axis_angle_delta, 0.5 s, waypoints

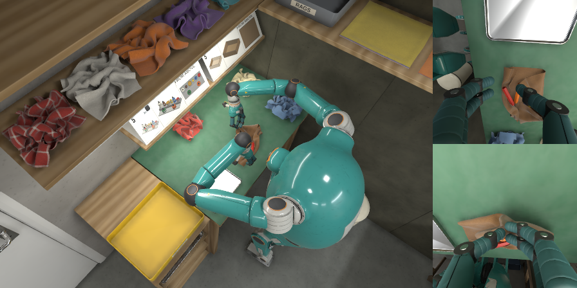R 464 -163 77, -30 11 -95, -1 -99 -11, 0, tips 0 -8 143, 12 8 144, -12 8 145. L 317 -12 105, 0 -21 -98, 100 0 0, 36, tips 0 27 145, 12 -26 147, -12 -26 147. Base. Camera 11 637 1422, 30 -41 -86, -79 -61 1

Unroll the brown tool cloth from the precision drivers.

right position: 0.4 0.0 -0.2; rotation: 0.26 0.96 -0.09 0.5; thumb: 0.0 0.9 -0.5; index: 0.0 -0.7 -0.3; middle: 0.0 -0.8 -0.3
left position: 0.2 -0.4 -0.3; rotation: 0.95 -0.30 -0.03 0.5; gripper: 3.6; thumb: 0.0 0.0 0.0; index: 0.0 0.1 0.0; middle: 0.0 0.1 0.0
base: 0.0 0.0 0.0
